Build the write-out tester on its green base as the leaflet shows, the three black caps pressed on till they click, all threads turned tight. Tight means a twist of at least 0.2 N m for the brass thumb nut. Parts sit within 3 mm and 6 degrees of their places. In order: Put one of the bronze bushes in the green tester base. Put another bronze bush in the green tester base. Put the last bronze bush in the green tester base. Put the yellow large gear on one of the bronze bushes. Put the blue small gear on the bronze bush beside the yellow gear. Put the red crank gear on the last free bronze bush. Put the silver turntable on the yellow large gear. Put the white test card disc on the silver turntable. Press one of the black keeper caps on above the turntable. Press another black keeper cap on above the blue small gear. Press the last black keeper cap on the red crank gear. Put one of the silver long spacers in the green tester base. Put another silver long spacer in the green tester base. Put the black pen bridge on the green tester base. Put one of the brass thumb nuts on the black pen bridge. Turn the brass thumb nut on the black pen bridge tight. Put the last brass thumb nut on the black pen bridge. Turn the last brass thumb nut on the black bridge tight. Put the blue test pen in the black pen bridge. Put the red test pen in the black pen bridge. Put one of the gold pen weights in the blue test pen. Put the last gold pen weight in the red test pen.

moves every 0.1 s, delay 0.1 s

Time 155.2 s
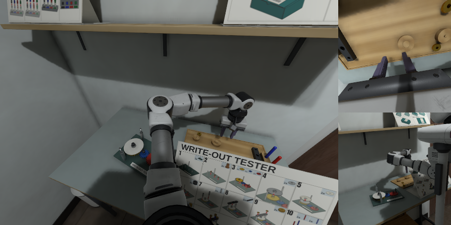C538 R584626357501600499404501529040e495563336

R511502502500501500500
hold
hold
hold
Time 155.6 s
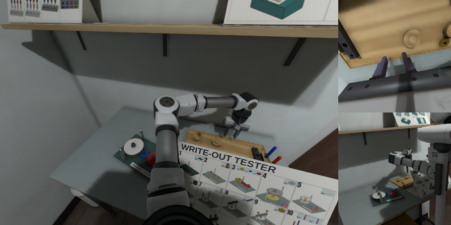C538 R587626357501600499405501530040e498564336

hold
Re500494499
Re502480496
Re504469493
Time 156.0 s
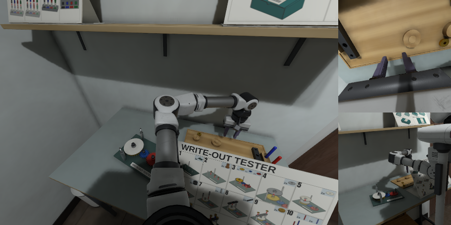C538 R587626357501600499405501530040e499560336

R500499500e507463490
Re509463488
Re511465487
R499499501e513468487
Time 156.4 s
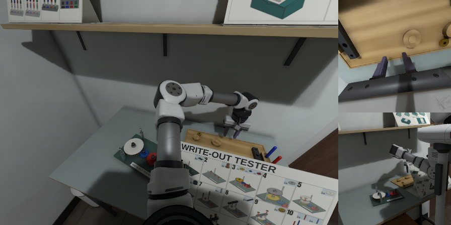C538 R587626357501600500405501530040e503544331

Re514470486
Re515472485
R500499500e511480488
hold
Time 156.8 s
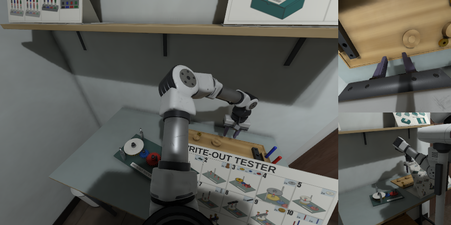C538 R587626357501600499405501530040e509533325

hold
R518500491e507511506
R538501481e516526513
R553501475501500500500e526536515
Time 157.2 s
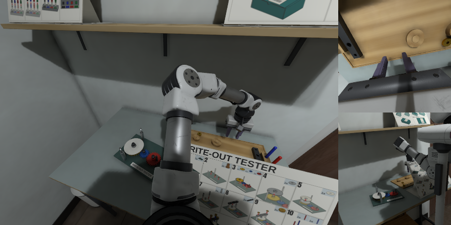C538 R594626353501600499405501530040e512538328

R557501473e534541513
R553501474e537533506
R543501479
R525500487
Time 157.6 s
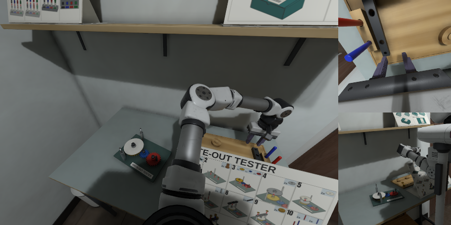C538 R616626343500600500405501530040e528551330

R508500496
hold
hold
hold
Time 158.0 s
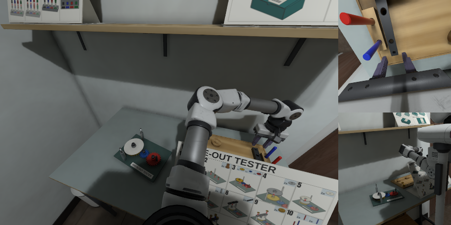C538 R619626342501600500405501530040e530552330

Re502489495
Re506479490
Re508475487
Re509475486
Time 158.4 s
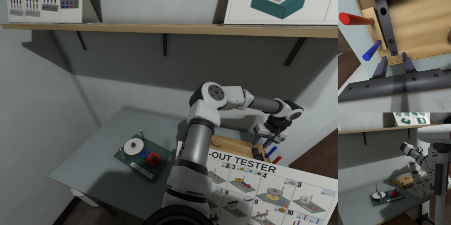C538 R618626342501600500405501530040e532544327

R500499500e510476485
Re508482487
R500499500
hold
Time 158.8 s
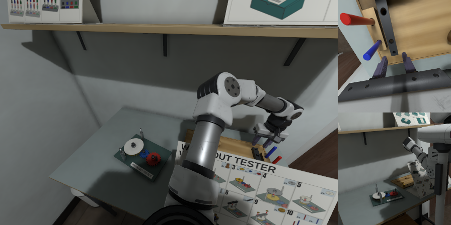C538 R619626342501600500405501530040e535537322

hold
R500510500
R501519499e500518510
R501524499499500500500e498524513
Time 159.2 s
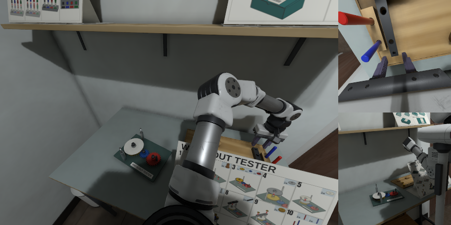C538 R619630342501600500405501530040e535541324

R500523500e499522511
R500517500500500500500e499518508
R500512499e499514506
R500506500e499507503
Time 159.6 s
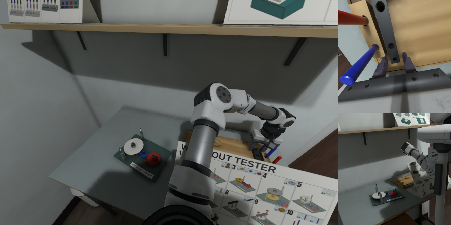C538 R619638341500600499405501530040e534548327

hold
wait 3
R500500500500500500460
hold
hold
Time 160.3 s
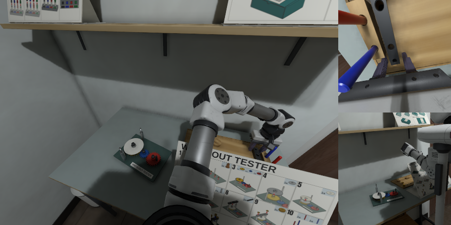C538 R619638341500600499405501530040e534549328

hold
hold
hold
R501500501
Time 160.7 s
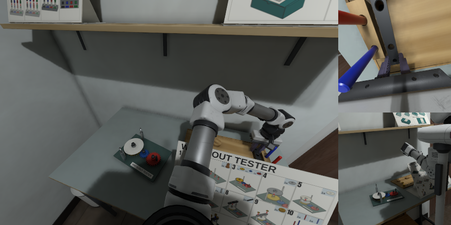C538 R619638341500600499405501530023e534549328

R503500508e501509503
R504499516e500516506
R496499520e494511506
R486499519e488504506
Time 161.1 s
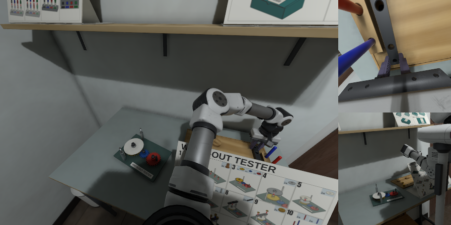C538 R619638347500600499405501530023e533554329

R480499514
R479500509
R484501505
R489501503
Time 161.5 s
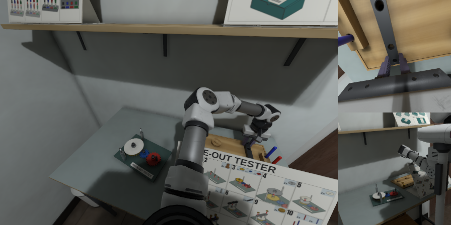C538 R611638352501600499405501530023e526553331

R494501502
R498501501500500500517
hold
hold
hold
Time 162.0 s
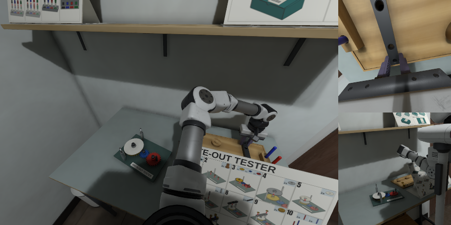C538 R610639352501600499404501530023e525553332

hold
hold
R499500498
R497500492
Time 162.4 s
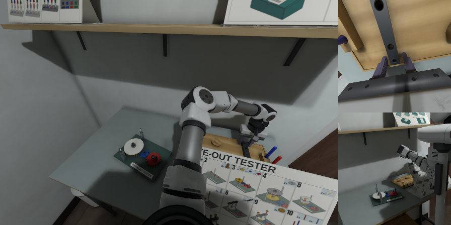C538 R609639352501600499404501530040e525553332

R495500484e493498501
R493499477e489499502
R492500473e489496501
R492500474e491495500
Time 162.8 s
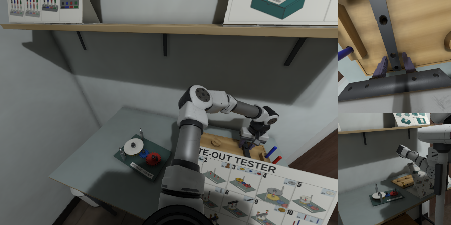C538 R607638344501600499404501530040e521551332

R494500478e491501502
R495500484e493505503
R497500489e495506503
R498500494
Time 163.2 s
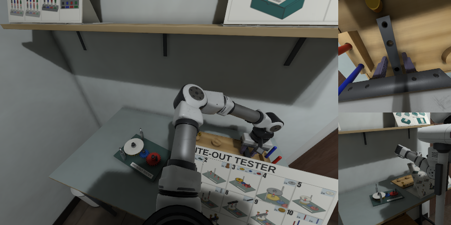C538 R604638336501600500404501530040e517552333

hold
hold
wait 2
R500500500500500500460
hold
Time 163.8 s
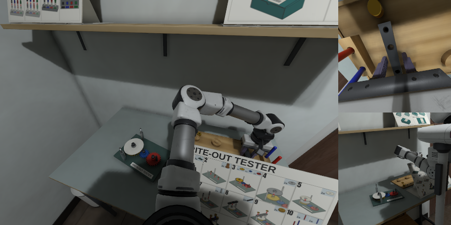C538 R604638335501600499404501530040e517552333

hold
hold
hold
hold
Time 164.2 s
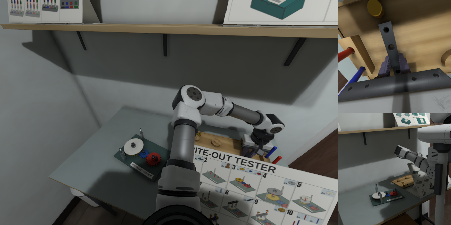C538 R604638335501600499404501530023e517552333

R500495500
R499486500
R488480501500496500500e485495500
R471478502500488500500e467497502
R457481504500479500500e454502503
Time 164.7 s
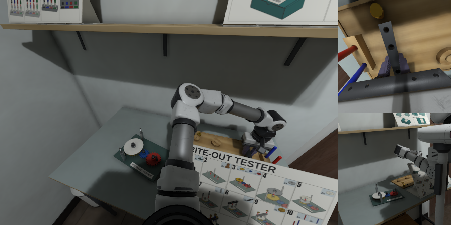C538 R600632335501600500403501525023e509550333

R452485505500472500500e449507502
R450489504499469501500e449506498
R450491505499470501500e451497492
R450492504500471500500e450499489
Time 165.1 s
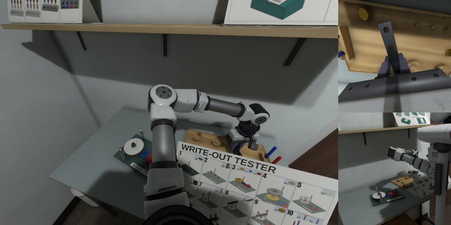C538 R579626337501600500401500484023e487551332

R449492504500472500500e450504487
R449492505500473500500e452499482
R449491505499473500500
R450491504499472501500e455499477
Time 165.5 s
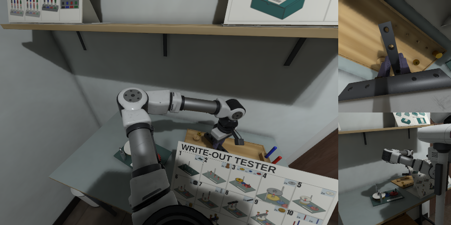C538 R557622340501600500417501445023e465550324

R450491505500472501500e455507476
R449492506500473500500e457503471
R449492505500473500500e461496467
R450491504500472501500
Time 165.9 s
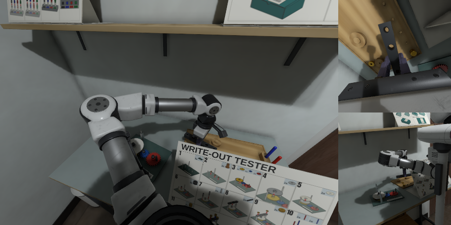C538 R535619342501600500447501415023e447551311

R450491505500472501500
R450491505500473500500
R449492505500473500500e470510466
R449492505500473500500e473512467
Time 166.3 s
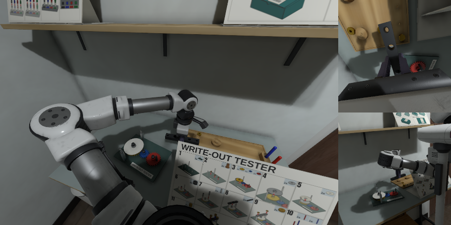C538 R513615344501600501486501401023e433551295

R450492505500472500500e479503466
R450491505500472501500
R449491505500473501500
R449491505500473500500
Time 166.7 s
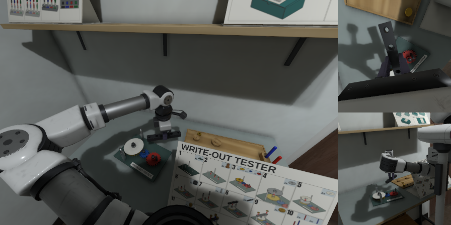C538 R491611346501600501528501404023e425550280

R449491505500472500500
R452492505500473500500
R455492504500476500500
R460493503500479500500
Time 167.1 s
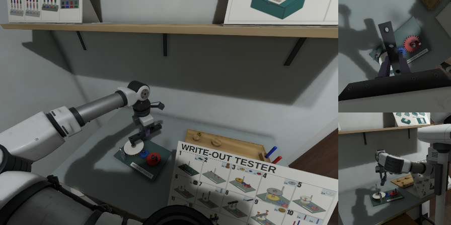C538 R469607349501600501564500423023e422549269

R467494503500482501500
R476496502500487501500
R484497502500491500500
R490498501500495500500
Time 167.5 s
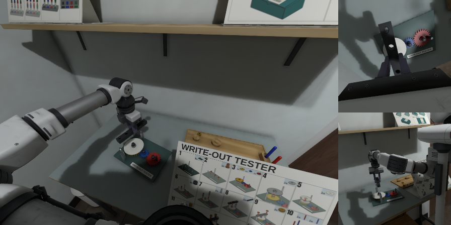C538 R456605350501600501581500441023e422547265

R496499500500498500500
hold
hold
hold
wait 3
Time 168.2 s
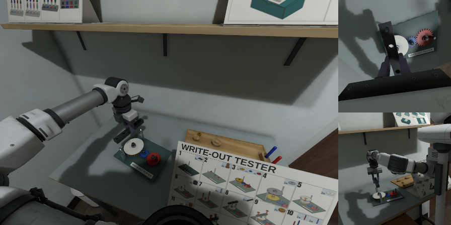C538 R454605350501600501583500444023e422547265

R500503496500498500500e497506497
R500507493500495500500e495511495
R500510492500495500500e494515495
R500512494500496500500e495513496
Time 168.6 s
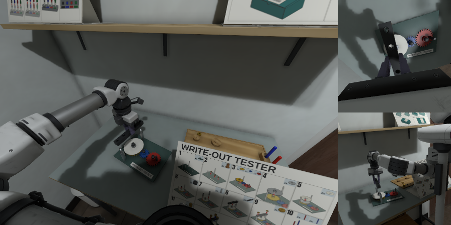C538 R454608348501600501585500448023e420551263

R500512496e497509498
R500511499
R500509500
R500507500
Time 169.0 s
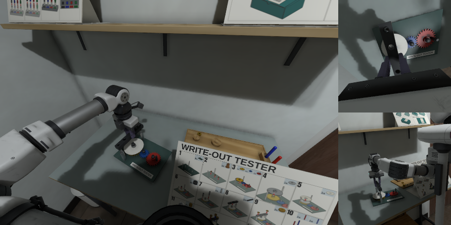C538 R454612347501600501586500450023e419555263

R500507501
R501508501
R501507501
R501506501500500500500
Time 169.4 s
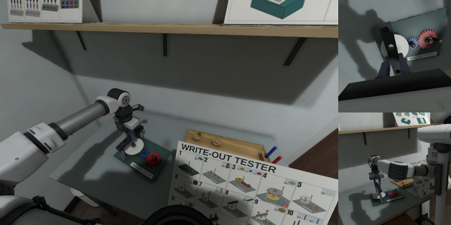C538 R454616347501600501587500450023e419556263

R500504500
R500503499
R499504498
R499505498
hold
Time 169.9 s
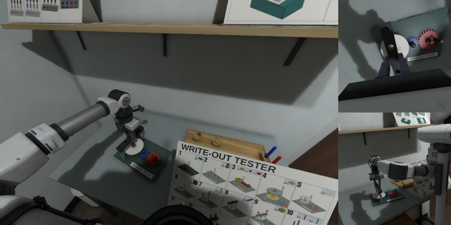C538 R454616347500600501587500450023e418557262

R500505498
R500505499
R500505500
hold
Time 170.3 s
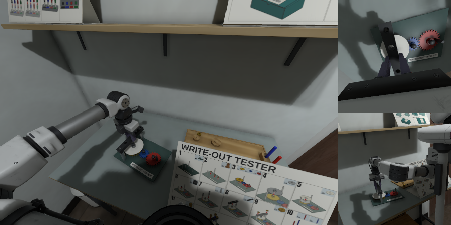C538 R454618347501600502587500450024e418557263

hold
hold
hold
hold
R500503500
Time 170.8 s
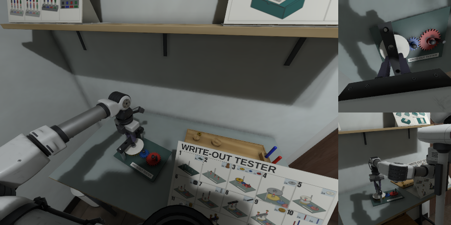C538 R454618347501600501587500450023e418557263

R500507500
R500508500
R500505500
R500504500
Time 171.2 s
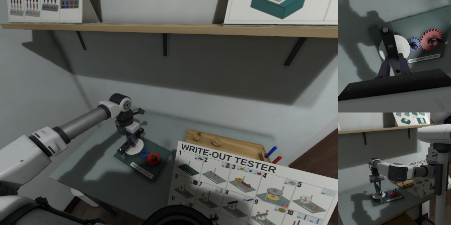C538 R454621347500600500587500450023e418558264

hold
hold
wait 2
R500502500501500500511
hold
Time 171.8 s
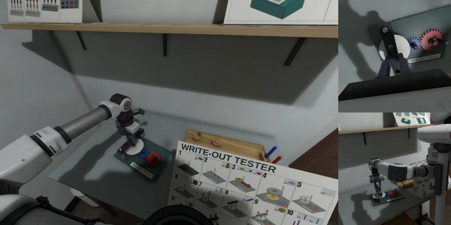C538 R454621347500600500587500450023e418558264

hold
hold
hold
R500500500
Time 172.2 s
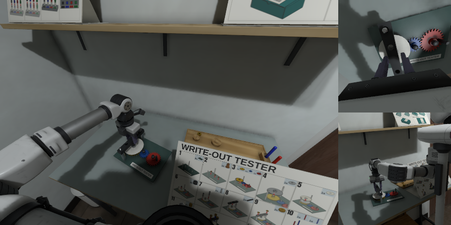C538 R454621347500600500587500450034e418558264

R500494500
R500483500
R508472501500501500506
R522464501500503499500
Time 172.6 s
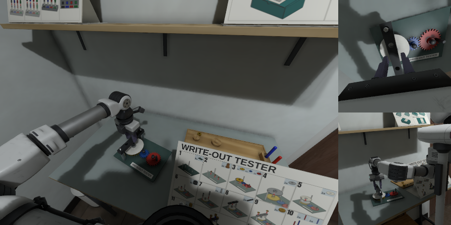C538 R456615347500600501586500450034e419555264

R536468500500507500500
R547479500500513500500
R552490501500517500500
R554497501499517500500
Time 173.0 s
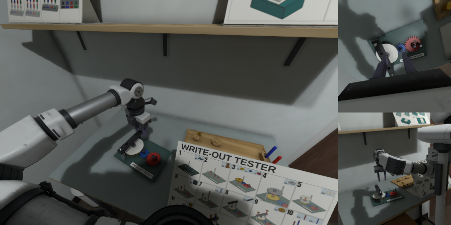C538 R474605347500600501576500435040e423549272

R555499500499516500500
R555500500500515499500
R555500500500515499500
R555500500500515500500
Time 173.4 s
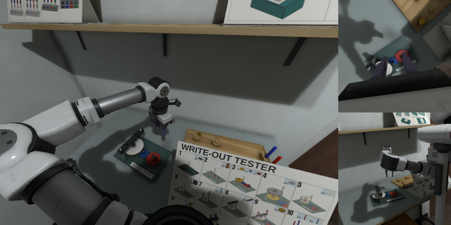C538 R498604347500600500559500419040e430548287

R555501501500515500500
R555502501500515499500
R553507500500516499500
R550516500500517500500
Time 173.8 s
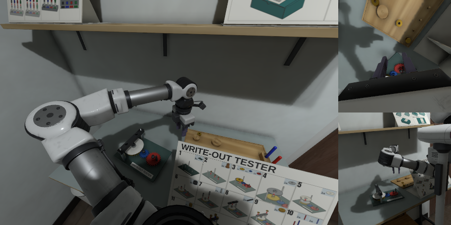C538 R522606347500600500538500408040e442547304

R542527500500514500500
R531537500500507499500
R519539500500502499500
R510535500
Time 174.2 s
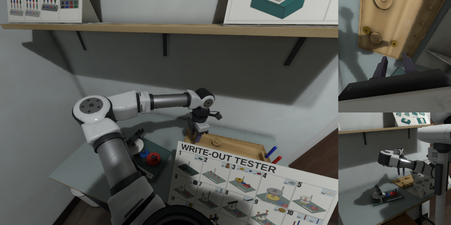C538 R536620347500600499526499403040e452553316

R504527500
R501519500
R500510500
R500504500500500500500
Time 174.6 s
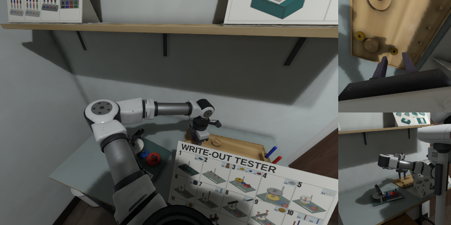C538 R538629347500600499526499403040e452557318

hold
hold
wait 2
R500507500
R501515501
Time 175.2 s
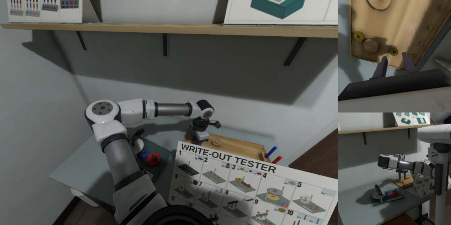C538 R538629347500600499526499403040e453558318

R501518501
R501517501
R500513500
R500509500
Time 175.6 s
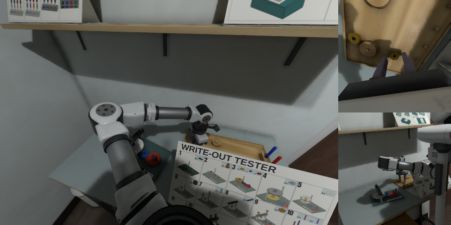C538 R538637347500600499526499403040e453561320

R500505500
hold
hold
hold
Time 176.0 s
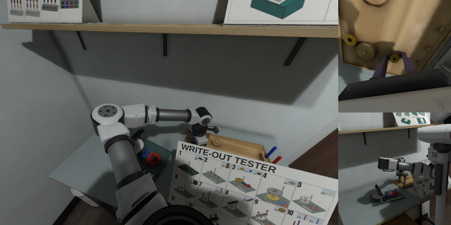C538 R538639347500600499526499403040e453562320

hold
R500500500500500500460
hold
hold
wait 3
